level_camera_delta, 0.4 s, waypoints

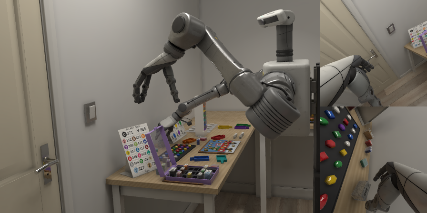R -21 547 2209, -35 82 45, -82 -3 -58, 41, tips 12 12 134, 16 91 135, 7 47 80, -11 43 71. L -13 154 1127, 0 100 0, 93 0 -38, 104, tips 9 10 133, 25 -112 135, 7 -113 135, -11 -113 131. Base. Camera 609, -1 16 99, 100 6 0

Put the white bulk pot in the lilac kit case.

R500524501500499500502t500498500i500501500m500500500r500500500 L500500500 B500500500
